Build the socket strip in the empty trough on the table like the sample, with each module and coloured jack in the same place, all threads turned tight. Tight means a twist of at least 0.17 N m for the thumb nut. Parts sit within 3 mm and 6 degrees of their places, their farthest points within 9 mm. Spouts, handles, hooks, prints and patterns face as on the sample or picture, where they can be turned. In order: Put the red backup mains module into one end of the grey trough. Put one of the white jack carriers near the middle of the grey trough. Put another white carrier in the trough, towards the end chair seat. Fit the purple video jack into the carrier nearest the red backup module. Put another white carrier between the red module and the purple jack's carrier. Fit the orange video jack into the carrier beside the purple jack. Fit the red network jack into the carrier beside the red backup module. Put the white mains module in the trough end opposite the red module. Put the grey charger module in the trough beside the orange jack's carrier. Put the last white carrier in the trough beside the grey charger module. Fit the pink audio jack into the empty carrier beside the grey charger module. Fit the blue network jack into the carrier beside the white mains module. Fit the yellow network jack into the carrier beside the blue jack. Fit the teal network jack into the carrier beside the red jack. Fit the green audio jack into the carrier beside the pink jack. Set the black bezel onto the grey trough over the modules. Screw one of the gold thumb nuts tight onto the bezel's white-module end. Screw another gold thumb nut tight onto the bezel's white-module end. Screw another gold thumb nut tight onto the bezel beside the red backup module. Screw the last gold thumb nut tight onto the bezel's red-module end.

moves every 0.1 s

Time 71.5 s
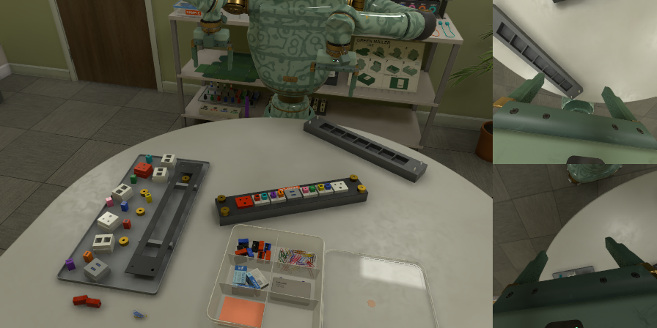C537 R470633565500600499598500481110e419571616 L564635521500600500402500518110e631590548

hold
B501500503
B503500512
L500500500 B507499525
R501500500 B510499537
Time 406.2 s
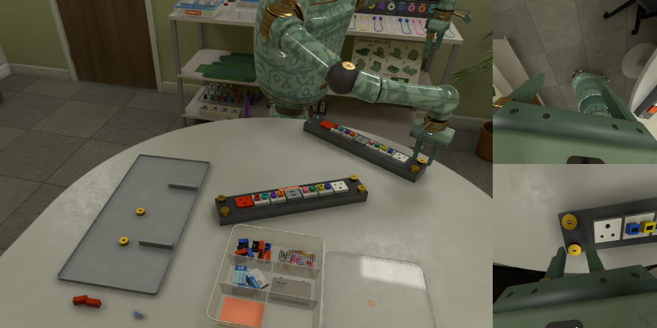C537 R639680494500600500417500556035e568615505 L677635609500600500434500425110e679591681

R499499500500440500500
R500499500500440500500
R500500501500440500500
R500499501500440500500
R499499500500440500500
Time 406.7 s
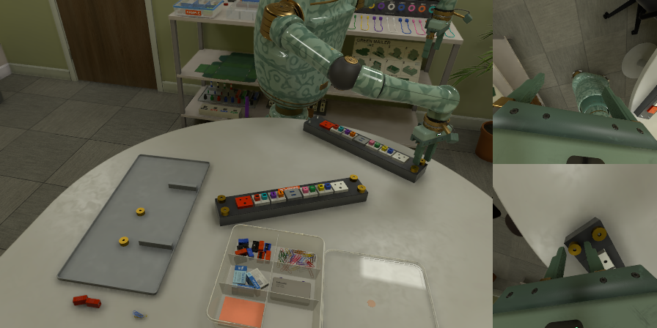C537 R640680494501600500414500449035e569611505 L677635609500600500434500425110e679591681

R500499500500440500500e501497500
R500499500500440500500
R499499500500440500500
R499499500500440500500
R500499500500441500500
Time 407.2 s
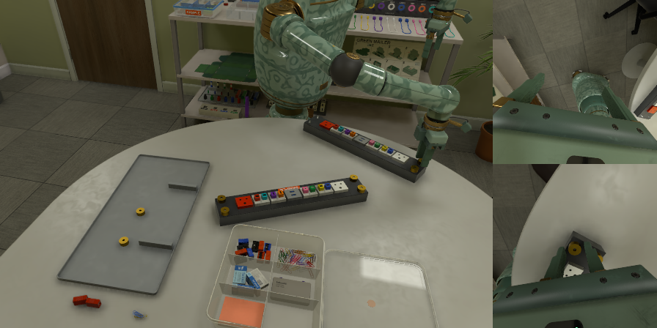C537 R640680494501600500508500400035e569608504 L677635609500600500434500425110e679591681

R500499501500440500500
R500500500500440500500
R499500500500440500500
R500499500500440500500
R500499500500442500500
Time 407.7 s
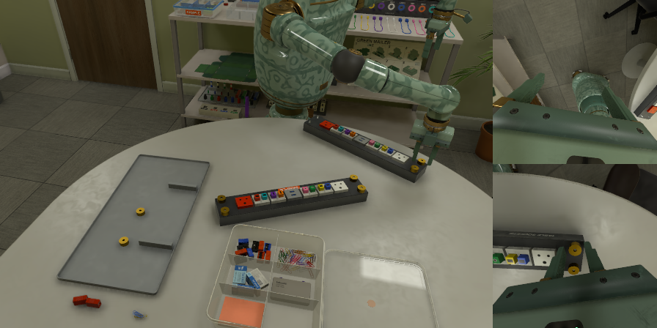C537 R640680494501600500593499463035e570606504 L677635609500600500434500425110e679591681

R500500500500449500500
R500500500500459500500
R499499500500477501500
R499499501500492501500
hold
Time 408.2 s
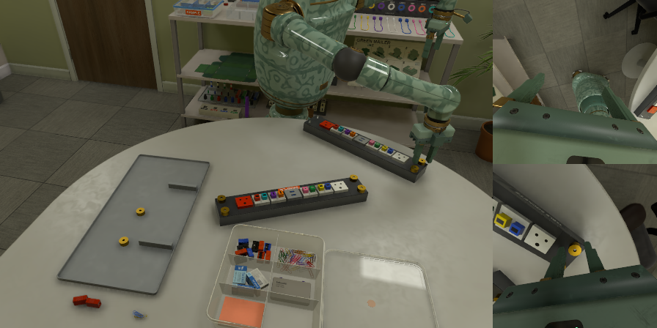C537 R640680494500600500599500512035e571604505 L677635609500600500434500425110e679591681

hold
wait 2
R500500500500515499480
R500500500500531499500
R499499500500546500500
R499499500500555500500
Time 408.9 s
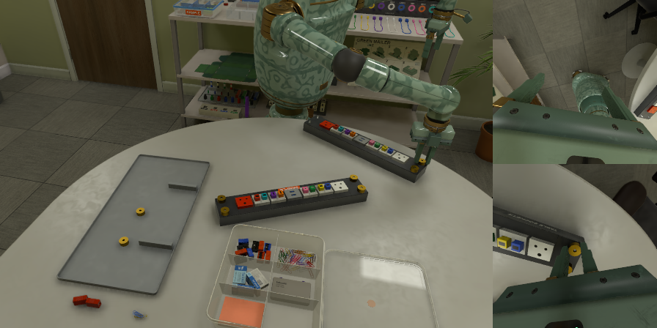C537 R640680494500600500596500471022e570605505 L677635609500600500434500425110e679591681

R499499500500559500500e497507499
R499498500500559500492
R499498500500560500500
R499498501500557500500
R499498501500544500500
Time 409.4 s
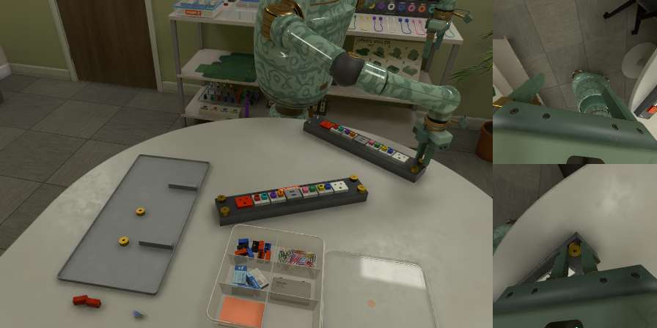C537 R640680494500600500519500402022e570608504 L678635609500600500434500425110e679592681

R499498501500529500500
R499498501500521500500
R499498501500520500500
R499498501500520500500
R499498501500522500500
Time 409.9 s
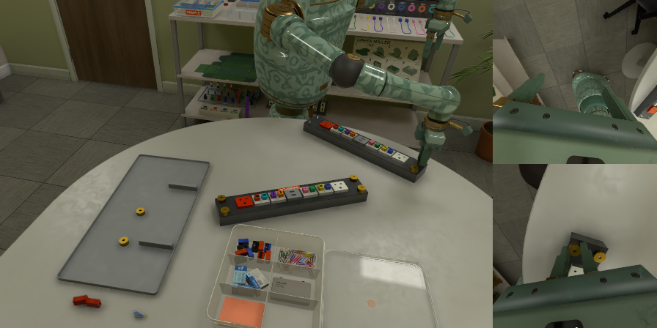C537 R640680494500600500474500404022e569609504 L678635609500600500434500425110e679592681

R499498501499536500500
R499498501499551500500
R499498501500558500500
R499498501500559500500
R499498501500559500500
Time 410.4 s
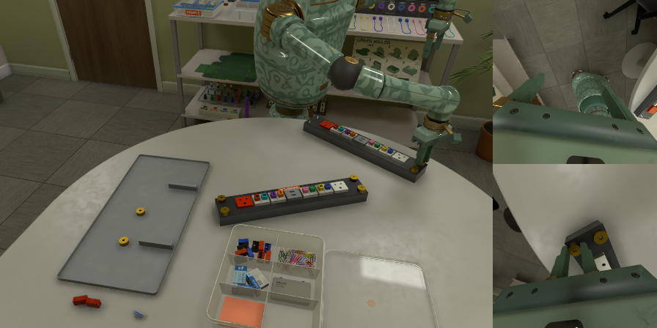C537 R640680494500600500408500461022e569611505 L678635609500600500434500425110e679592681

R499498501500557500500
R499498501500544500500
R499498501500529500500e498506501
R499498501500521500500
R499498501500520500500
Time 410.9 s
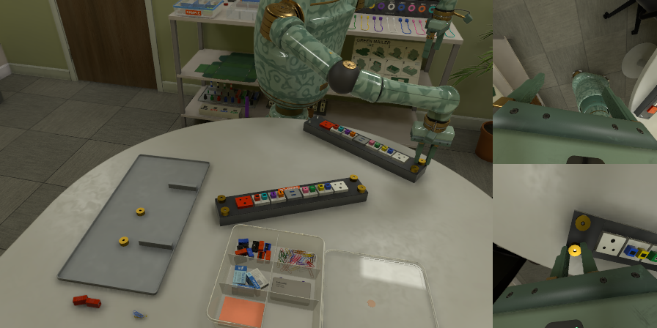C537 R640680494500600500405500532022e568614505 L678635609500600500434500425110e679592681

R499498501500520500500
R499498501500522500500
R499498501500536500500
R499498501500551500500
R499498501500558500500
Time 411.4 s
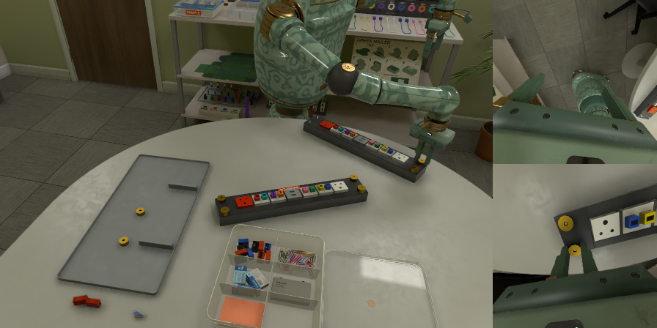C537 R640680494500600500441500581022e568616506 L678635609500600500434500425110e679592681

R499498501500558499500
R499498501500551499500
R499498501500541500500
R499498501500523500500
R499498501500508500500
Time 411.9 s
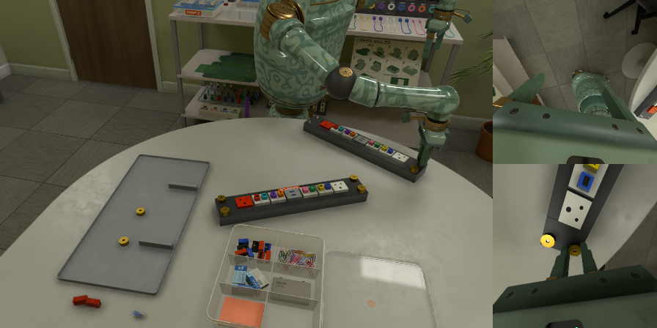C537 R639680494501600500518500598022e568619506 L678635609500600500434500425110e679592681

hold
hold
R499498501500485500513
R500498500500470500500
R500498500500456500500
